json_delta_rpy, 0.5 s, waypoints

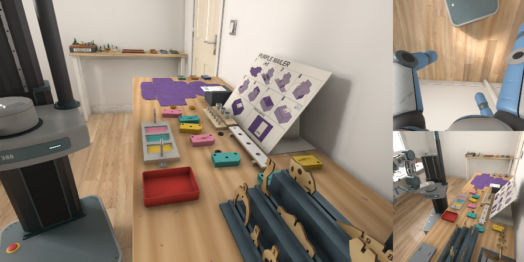R 378 -208 969, 0 0 -100, 88 48 0, 110, tips 0 -64 157, 124 0 138, 0 64 157, -124 0 138. Base. Camera 859 114 1186, -72 52 -46, 56 82 5

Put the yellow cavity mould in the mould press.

{"arm": {"position": {"x": 0.7, "y": 1.7, "z": -0.2}, "rotation": {"roll": 0.0, "pitch": 0.0, "yaw": 0.3}, "grip": 0.69, "thumb": {"thumb_x": 0.0, "thumb_y": -0.2, "thumb_z": 0.0}, "index": {"index_x": -0.6, "index_y": 0.0, "index_z": 0.5}, "middle": {"middle_x": 0.0, "middle_y": 0.2, "middle_z": 0.4}, "ring": {"ring_x": 0.6, "ring_y": 0.0, "ring_z": 0.5}}, "base": {"forward": 12.1, "left": 0.4, "turn_left": 3.6}}
